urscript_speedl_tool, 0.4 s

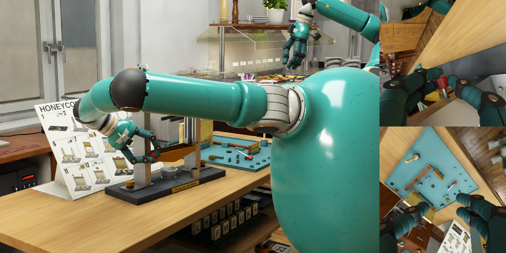R 364 114 1802, -28 95 11, 26 18 -95, 38, tips 0 -28 145, 12 27 147, -12 27 147. L -107 352 1373, 73 60 32, -60 79 -12, 10, tips 0 15 146, 12 -10 145, -12 -15 147. Base. Camera 480, 0 19 98, 100 0 0

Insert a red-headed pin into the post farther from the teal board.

speedl(in_tool([0.000, 0.000, 0.000, 0.00, 0.00, 0.00]), a=5) # right
rq_move(177) # right
set_thumb([0.000, 0.000, 0.000]) # right
set_index([0.000, 0.000, 0.000]) # right
set_middle([0.000, 0.000, 0.000]) # right
speedl(in_tool([0.000, 0.000, 0.000, 0.00, 0.00, 0.00]), a=5) # left
rq_move(210) # left
set_thumb([0.000, 0.019, 0.000]) # left
set_index([0.000, -0.016, 0.002]) # left
set_middle([0.000, -0.014, 0.000]) # left
set_base([0.000, 0.000, 0.000])
